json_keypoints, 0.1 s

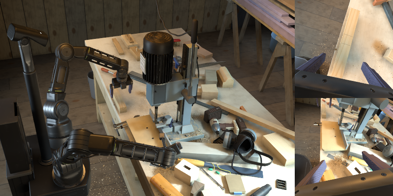R 511 -286 224, 32 72 -62, 91 -6 41, 110. L 476 412 113, 2 34 -94, 100 6 5, 110. Camera 18 -1395 1357, 27 78 -57, 95 -32 1
{"right": {"points": [472.9, -372.7, 298.0, 451.9, -282.4, 197.8, 570.4, -289.9, 250.6]}, "left": {"points": [473.0, 370.5, 225.9, 540.7, 415.5, 116.3, 411.1, 408.1, 110.2]}}

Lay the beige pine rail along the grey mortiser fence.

{"right": {"points": [473.2, -372.6, 297.8, 452.1, -282.3, 197.6, 570.7, -289.7, 250.4]}, "left": {"points": [477.8, 372.3, 215.6, 542.5, 418.9, 104.8, 412.5, 419.6, 105.6]}}
